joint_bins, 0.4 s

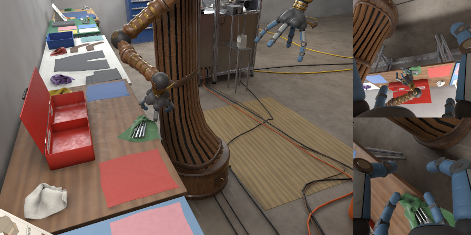R joints -24 -57 54 117 57 -111 41, 5 -491 905, -40 41 -82, 33 -77 -55, 90, tips 0 -55 179, 55 0 179, 0 55 179, -54 0 179. L joints -1 84 -82 79 101 -89 -111, 561 -263 1241, -29 -18 -94, 94 -22 -25, 195, tips 0 110 179, 146 0 157, 0 -110 179, -146 0 157. Torso joints 532. Base. Camera 727 -1552 1599, -42 75 -51, 88 47 -3

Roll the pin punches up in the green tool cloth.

117 130 145 129 138 115 133 117 128 128 128 128 128 128 128 128 128 128 128 128 128 128 128 128 128 128 128 255 128 128 128 128 128 128 128 128 128 128 128 128 128 128 128 128
